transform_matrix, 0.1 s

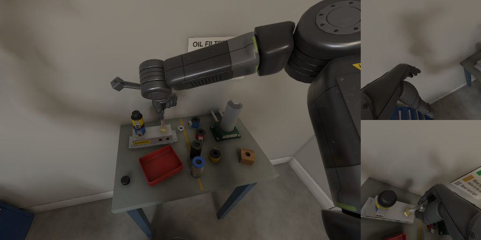R 539 -46 941, -1 0 -100, 96 -29 -1, 7, tips 15 31 124, 16 62 126, 6 45 64, -10 43 56, -22 42 51. L 468 369 1187, 0 0 -100, -100 0 0, 96, tips 15 12 123, 21 -106 124, 4 -106 125, -13 -107 122, -28 -104 102. Base. Head -12 38. Camera 135 -16 1306, 69 -17 -70, -21 -98 3
right matrix: 0.287 0.958 -0.008 0.539 0.958 -0.287 -0.002 -0.046 -0.004 -0.007 -1.000 0.941; gripper: 0.007; thumb: 0.015 0.031 0.124; index: 0.016 0.062 0.126; middle: 0.006 0.045 0.064; ring: -0.010 0.043 0.056; little: -0.022 0.042 0.051
left matrix: 0.000 -1.000 -0.003 0.468 -1.000 0.000 0.000 0.369 0.000 0.003 -1.000 1.187; gripper: 0.096; thumb: 0.015 0.012 0.123; index: 0.021 -0.106 0.124; middle: 0.004 -0.106 0.125; ring: -0.013 -0.107 0.122; little: -0.028 -0.104 0.102
base: 0.000 0.000 0.000
head: -0.217 0.664

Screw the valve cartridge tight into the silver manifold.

right matrix: -0.227 0.974 -0.003 0.539 0.974 0.227 0.002 -0.046 0.002 -0.002 -1.000 0.941; gripper: 0.003; thumb: 0.015 0.035 0.124; index: 0.016 0.058 0.126; middle: 0.006 0.044 0.072; ring: -0.010 0.041 0.064; little: -0.021 0.039 0.058
left matrix: 0.001 -1.000 -0.002 0.468 -1.000 -0.001 0.002 0.369 -0.002 0.002 -1.000 1.188
